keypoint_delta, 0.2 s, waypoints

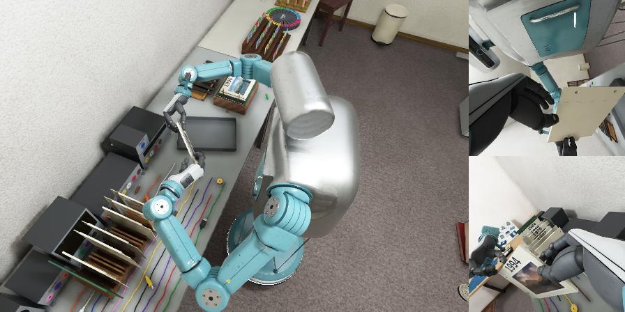R -158 810 658, 43 30 -85, -90 24 -37, 0, tips 15 38 124, 24 53 126, 6 53 125. L -104 791 508, -13 39 91, -89 36 -28, 20, tips 15 -30 125, 23 -64 125, 6 -64 126. Base. Camera 1110, 4 83 55, 100 -5 0

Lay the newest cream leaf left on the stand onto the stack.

R501507507495493494503493498t501516494i498492497m500494497 L501491480502500500494504498t500498499i500500500m500501499
